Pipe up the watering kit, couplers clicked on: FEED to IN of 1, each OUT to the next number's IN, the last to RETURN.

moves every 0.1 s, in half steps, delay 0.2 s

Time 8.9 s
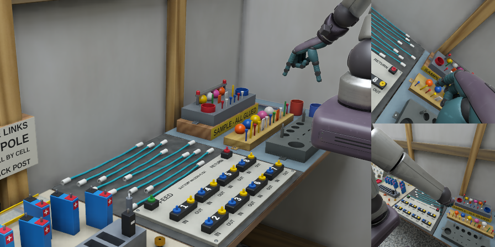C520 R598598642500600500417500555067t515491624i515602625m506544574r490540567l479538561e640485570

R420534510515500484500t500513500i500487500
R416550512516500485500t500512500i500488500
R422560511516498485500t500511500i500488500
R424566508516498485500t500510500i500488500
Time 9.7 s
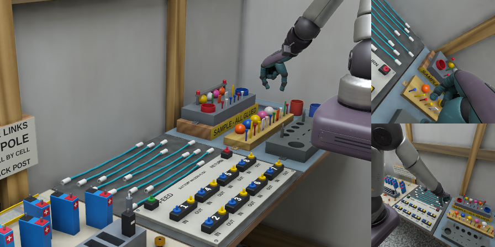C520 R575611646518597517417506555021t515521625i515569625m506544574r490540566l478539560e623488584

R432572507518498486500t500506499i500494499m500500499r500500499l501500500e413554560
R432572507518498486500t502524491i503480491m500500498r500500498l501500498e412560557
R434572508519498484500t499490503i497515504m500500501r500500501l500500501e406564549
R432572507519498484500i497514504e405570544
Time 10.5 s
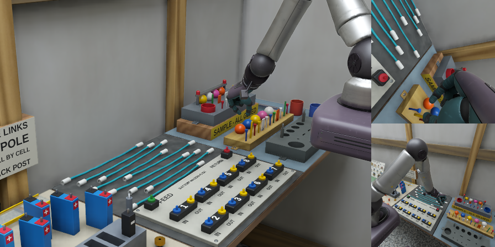C520 R550638651535586538417510555011t515528624i515565625m506544574r490540566l479539560e587510603

R431570508520498490500
R428566509520496490500
R430566507522496491500
R430568507522496494500
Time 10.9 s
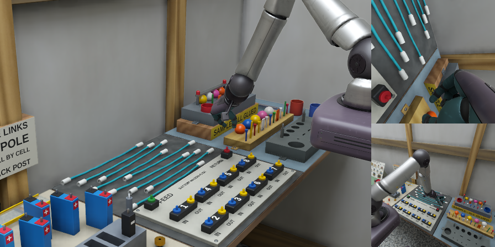C520 R540648653540579546417510556012t515527624i515565625m506544574r490540566l479539560e574521605

R444568505521498498500e441598496
R462564504522498504500e460594503
R482548501518498506500e475574504
R496528499
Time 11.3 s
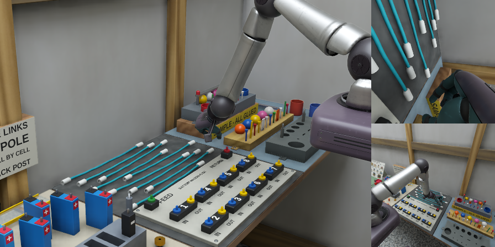C520 R528660655543571556417507555012t515527624i515565625m506544574r490540566l479539560e561537604

hold
hold
hold
hold
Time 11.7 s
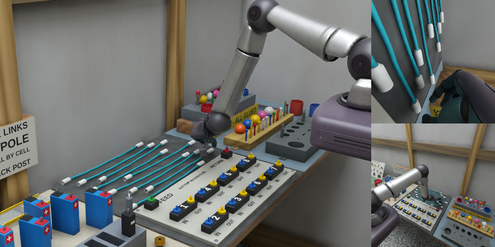C520 R525666655541567562416500555012t515527624i515565625m506544574r490540566l479539560e558546604

hold
hold
R503496500
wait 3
R506520499499502502500
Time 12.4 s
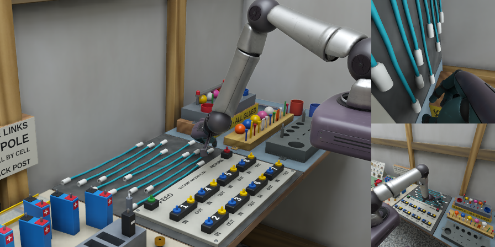C520 R525666655541567562416500555012t515527624i515565625m506544574r490540566l479539560e558546604

R506538499496502505500
R506546499
R503536500
R503520500
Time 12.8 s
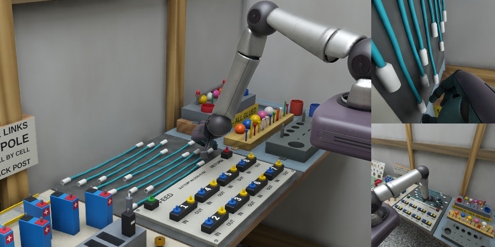C520 R526670655540568561417500555012t515527624i515565625m506544574r490540566l479539560e558548605

hold
hold
Ri500501500
R501500498
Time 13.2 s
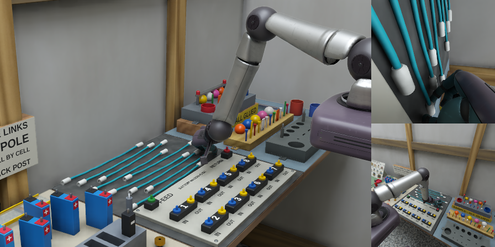C520 R526674655540569561417499555012t515527624i515565625m506544574r490540566l479539560e558552605

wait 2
Rt500501500
R502502497i499501500
hold
Rt501500500
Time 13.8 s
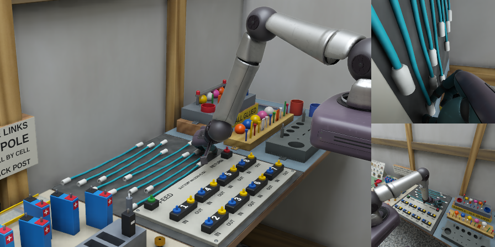C520 R526674655540569561417499555012t515527624i515565625m506544574r490540566l479539560e558552605

R501500498i500501500
hold
hold
Rt501504500i500496500
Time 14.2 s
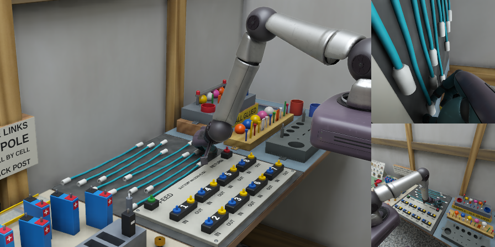C520 R526674655540569561417499555012t514528624i515566625m506544574r490540566l479539560e558552605

hold
Rt501505500i501495500
Rt501504500i501494500
Rt501504500i501494500
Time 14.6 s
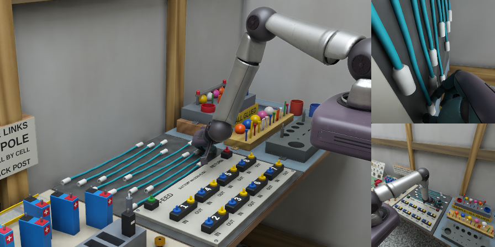C520 R526674655540569561417499555008t514531624i515564626m506544574r490540566l479539560e558552605

Rt500504500i501493499
Rt501502499i501494498
Rt501507498i502490497m500500498r500500498l500500499
Rt502513496i503485495m500500497r500500497l501500497
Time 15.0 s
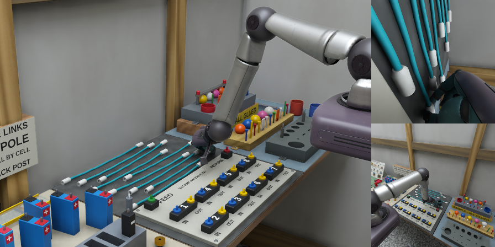C520 R526674655540569561417499555004t515533625i515562626m506544574r490540566l479539560e557552605

Rt502515495i503485494m500500497r500500497
R504496498499504502500i502484494m500500497r500500497l501500497
R504484498496510505500m500500497r500500497
R504460498496520512500m500500497r500500497l500500498
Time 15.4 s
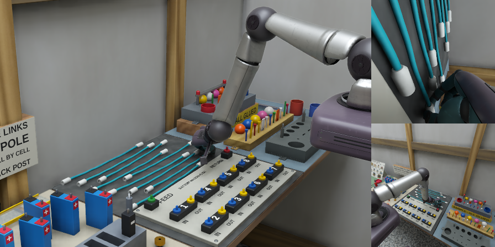C520 R526674655540569561417499555003t515534624i516560626m507544571r490540563l479539557e558552605

R508430496496528519500t501510497i502489497m500500497r500500497l500500498
R514402491496534525500t500506498i501493498m500500497l500501498e532418504
R521382486497536528500m500500497r500501498l500501498e543398500
R527370480497536528500t500507498i501492498e550388493
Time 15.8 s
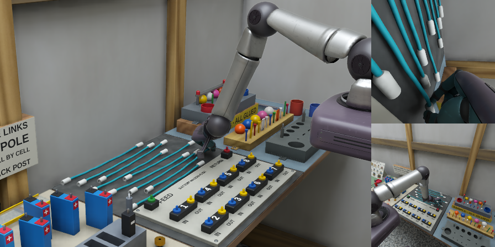C520 R526669654541572556422496563003t515534624i516560626m507544568r490540560l479539554e559547605

R530364477497536528500t501510497i502490497m500500498l500501499e552384484
R533364472497536528500t501511497i502489497r499501499l500501499e556384475
R534366471497534528500t501513496i502488496m500501498l500501499e560386467
R538368469497534528500t502514496i502487496r500501499e564390461
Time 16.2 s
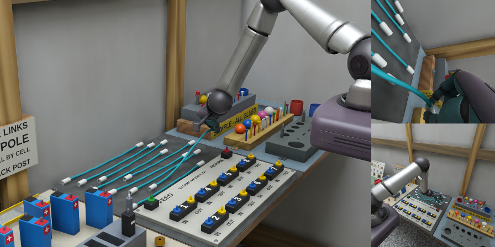C520 R530648651539580545439485578004t515533624i516560626m507544565r490541558l479541553e567529605

R540368467498534529500t502515495i502485495r500501499l500500499e569392452
R544368465498534529500e570396443
R545370464500534530500r500501499e573400432
R546372459499534532500e576404422
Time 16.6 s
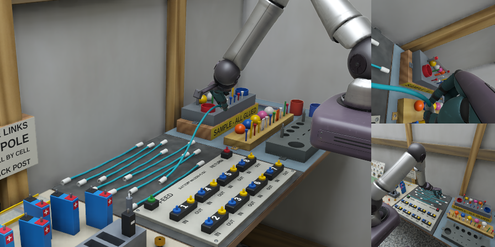C520 R536625646533587537459478589003t515534624i516559626m507545563r490542557l478542552e578509598

R548374459499534532500e580410410
R551376456499532532500
R556380452500530533500
R559406442499530534500
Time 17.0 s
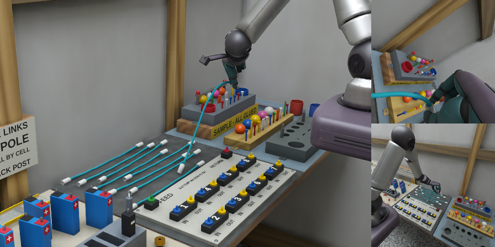C520 R543603639522592531483473595003t515534624i516559626m507545563r490543556l478541551e591492585

R561450428499530534500
R546510425499528534500
R523568432499528534500t501512496i502487495
R496606442498526536500t501514496i502486495
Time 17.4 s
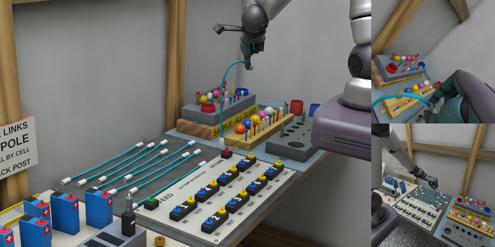C520 R552587629508596528506471596003t515534624i516559626m507545563r490543556l478541551e604480565

R478622449497526538500t501510497i502490497
R466622449498524539500t501507498i501494498e406574612
R461618446498524539500m500499501r500500501l501500501e398588606
R457614440497522540500i501493498e393600592
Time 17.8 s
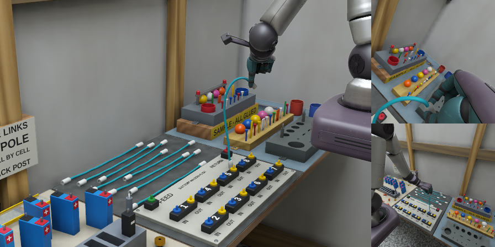C520 R553601618492596527526476593004t515534624i516559626m507545563r490543556l478541551e598484572

R452610437496520542500m500499502e392606574
R447604430494518541500e392612554
R442596424494516538500e394612535
R440586417496514532500e395610514
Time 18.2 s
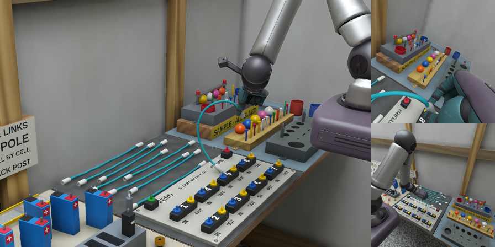C520 R545621608474592528543485589004t515534624i516560626m507544564r490543557l479541552e580500589

R437578410496510525500e398606496
R435570404497506518500
R431560398
R431550396
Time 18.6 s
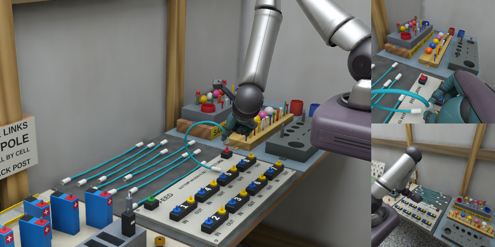C520 R533637595459586529553497585003t515534624i516560626m507544565r490543557l479542552e561519593

R432540391
R432532387
R435524384e438560426
R436520382e445556424
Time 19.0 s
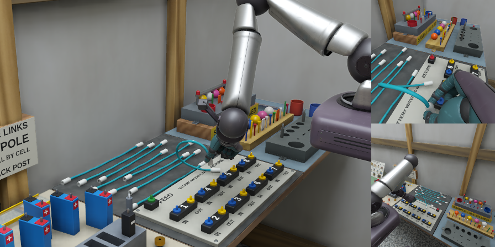C520 R521646577455585529554500584003t515534624i516560626m507544565r490543557l479542552e546533585

R440518380e452552421
R445518386e457550418
R454520398e465548424
R464520421
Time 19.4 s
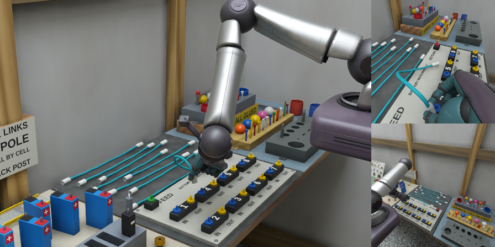C520 R509651556456585529554500584003t515534624i516560626m507544565r490543557l479542552e536543571

R475518444
R484512465
R493506482
hold
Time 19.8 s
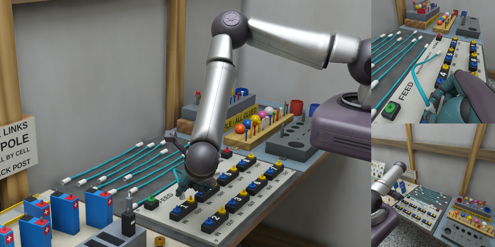C520 R502654541456585529554500584003t515534624i516560626m507544565r490543557l479542552e530550560

hold
hold
hold
hold
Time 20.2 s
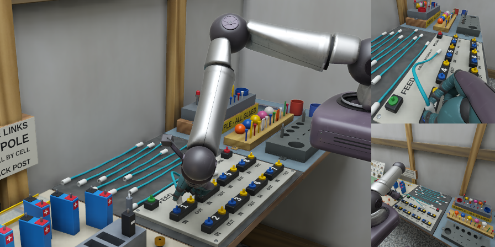C520 R500655539455585528554500584003t515534624i516560626m507544565r490543557l479542552e530551558

R503496502
hold
hold
R503498502
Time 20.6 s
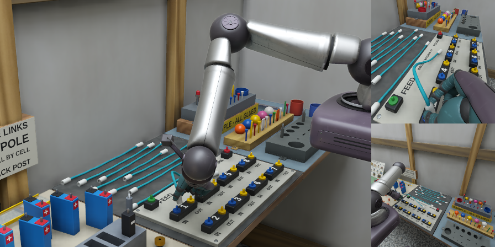C520 R500655539455585528554500584003t515534624i516560626m507544565r490543557l479542552e530551558

hold
hold
hold
hold
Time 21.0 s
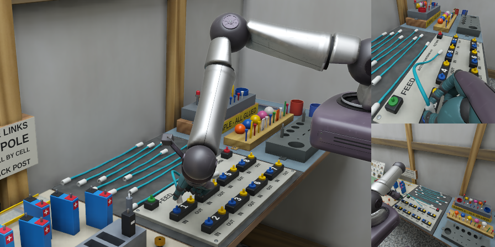C520 R501655539455585528554500584003t515534624i516560626m507544565r490543557l479542552e530551558

hold
hold
hold
hold
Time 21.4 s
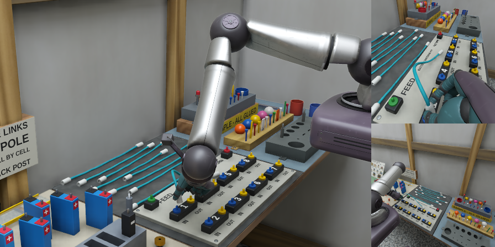C520 R501655539455585528554500584003t515534624i516560626m507544565r490543557l479542552e530551558

hold
R497506500503500502500
R492514501504500505500
R492520501
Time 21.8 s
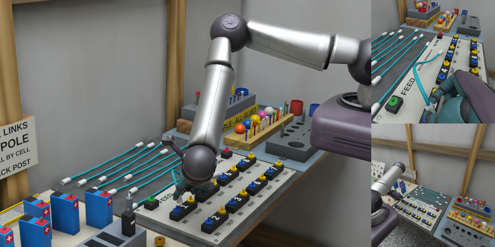C520 R501655539455585528554500584003t515534624i516560626m507544565r490543557l479542552e530551558

R494520501500500500500
R500512500492500487500
R502504501486500472500
R502498501479502462500
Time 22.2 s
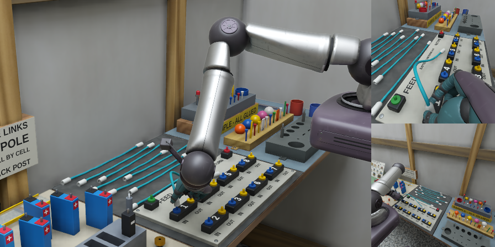C520 R499658539454584529554499584003t515534624i516560626m507544565r490543557l479542552e529554556

R500498500478502456500t500508498i501491497
R500498500478502456500t500510498i501489497m500501499
R500500500478502456500t500511497i502488496r500500499
R500500500477502458500t500513496i502487496m500501498l500500499
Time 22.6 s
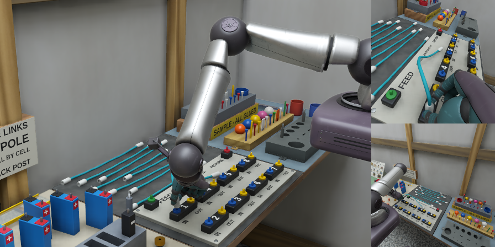C520 R499659539471593521554498584003t516534624i516560626m507544565r490543557l479542552e530554561

R500500500478502459500t500514495i503485495
R503502500483500470500
Rt499514495i502484494
Rr499501499
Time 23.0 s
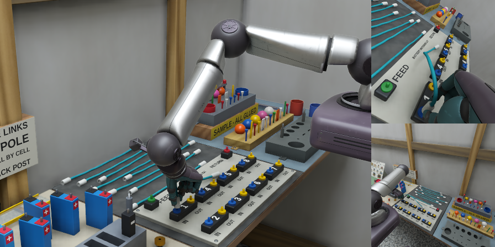C520 R499659539498600508554494584003t517535624i517560626m507545563r490542556l478542551e531557565

hold
hold
hold
hold
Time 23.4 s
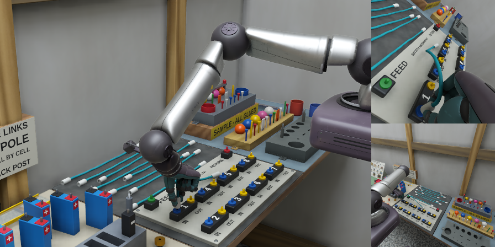C520 R500659539502600505553494584003t517534624i516560626m507545563r490543556l478542551e531558565

hold
hold
hold
hold
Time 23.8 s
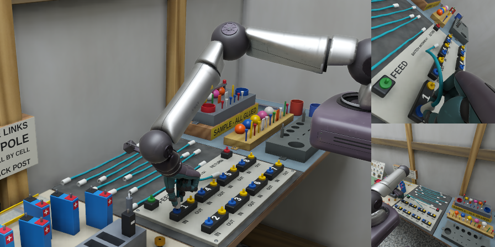C520 R500659539502600505553494584003t517534624i516560626m507545563r490543556l478542551e531558565

hold
hold
hold
hold
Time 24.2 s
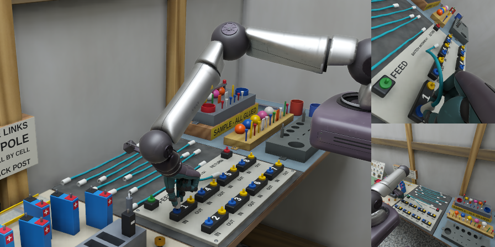C520 R500659539502600505553494584003t517534624i516560626m507545563r490543556l478542551e531558565

hold
hold
R503502500t498518494i503481493
R502504501t501529487i506471486m500499501r500500501l500500501
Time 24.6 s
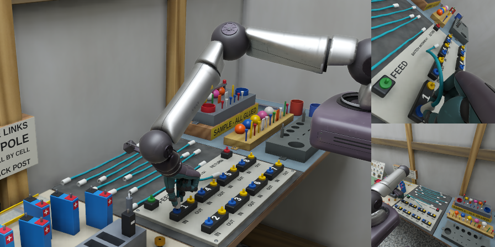C520 R500659539502600505553494584003t517534624i516560626m507545563r490543556l478542551e531558565

R502512501t504535483i508464480
R503520500
R504526498t504534483i508464480m500501499r500500499l500500499
R504528498
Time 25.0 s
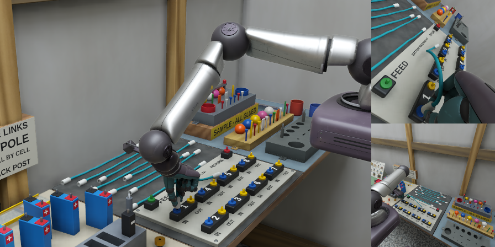C520 R499659539502600505554494584001t516535624i516559626m507544564r490543557l478542552e531558565

R506528499
hold
hold
hold
